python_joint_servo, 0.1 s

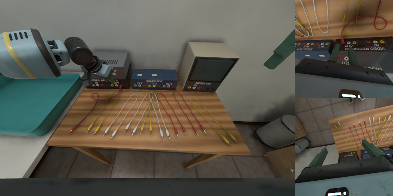R joints 162 61 -95 106 -60 115 -129, 400 -334 371, 0 0 -100, 0 100 0, 110. L joints 134 41 -109 95 88 -60 33, 627 204 142, 38 -15 -91, 37 93 0, 28. Torso joints 381. Base. Head 0 49. Camera 202 0 481, 66 0 -75, 0 -100 0
right.servo_j([2.821, 1.065, -1.656, 1.848, -1.039, 2.002, -2.256])
right.gripper.move(0.110)
left.servo_j([2.345, 0.723, -1.899, 1.650, 1.531, -1.044, 0.581])
left.gripper.move(0.028)
torso.move(0.381)
base.move(0.000, 0.000, 0.000)
head.move(0.000, 0.852)

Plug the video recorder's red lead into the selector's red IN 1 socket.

right.servo_j([2.820, 1.065, -1.657, 1.848, -1.040, 2.002, -2.256])
left.servo_j([2.318, 0.844, -1.839, 1.691, 1.686, -1.044, 0.083])
